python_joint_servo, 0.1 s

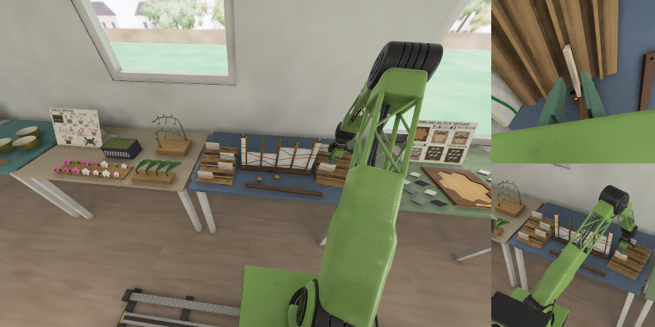R joints 18 49 99 0 31 -100, 853 -259 846, 0 0 -100, -99 13 0, 28. Torso joints 663. Base. Camera 21 204 1588, 71 8 -70, 11 -99 0
arm.servo_j([0.316, 0.863, 1.731, 0.002, 0.546, -1.753])
arm.gripper.move(0.028)
torso.move(0.663)
base.move(0.000, 0.000, 0.000)

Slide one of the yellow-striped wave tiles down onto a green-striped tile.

arm.servo_j([0.315, 0.866, 1.732, 0.002, 0.542, -1.753])
